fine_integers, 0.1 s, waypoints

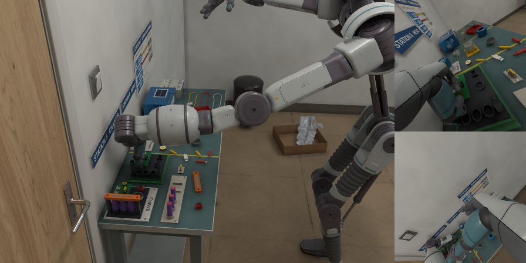R 603 25 1373, 46 73 -51, 70 -65 -30, 119, tips 21 -14 152, 30 130 154, 6 130 155. L 881 298 836, 0 1 -100, -11 99 1, 3, tips 24 -41 133, 27 -72 135, 9 -56 79. Base. Camera 504 1614 1807, 10 -85 -52, -99 -11 -1
60303,2494,137264,-21761,-7328,-10074,11900,2128,-1356,15192,2995,12956,15361,574,13025,15452,88090,29786,83645,1787,-31356,-153,289,2423,-4074,13291,2689,-7218,13528,889,-5589,7882,0,0,0

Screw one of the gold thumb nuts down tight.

60359,2507,137295,-21783,-7311,-10048,11900,2124,-1353,15192,2996,12954,15362,572,13022,15453,88168,29995,83545,2742,-31282,-150,367,2425,-3972,13292,2690,-7312,13527,889,-5537,8077,42,3,0
